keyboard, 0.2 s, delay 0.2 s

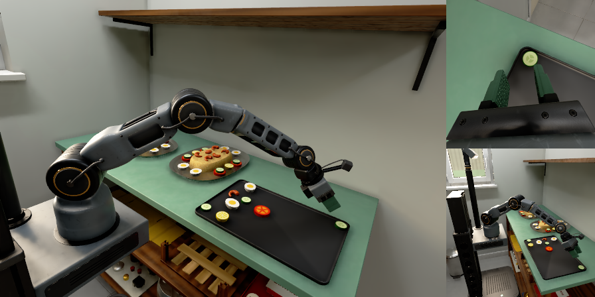R 369 412 648, 67 74 -2, -3 0 -100, 42. Base. Camera 495, 3 38 93, 100 -8 0

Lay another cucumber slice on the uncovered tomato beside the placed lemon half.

> d3 f9 s3 q1
